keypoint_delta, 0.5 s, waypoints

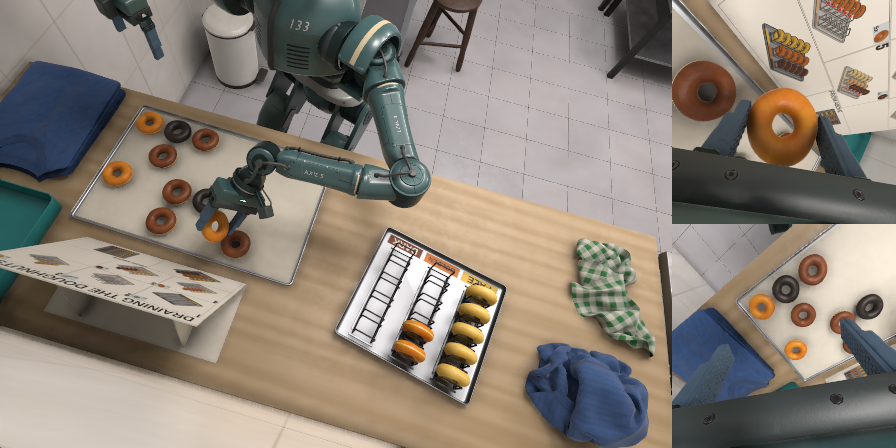R -370 631 708, 0 100 0, 78 0 -62, 110. L -200 830 358, -55 70 -46, -72 -68 -17, 66. Base. Camera 1738, 8 91 41, 100 -9 0

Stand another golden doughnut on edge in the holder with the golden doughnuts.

R500500500500501501500501500 L635493462548505452481501526 B500500500
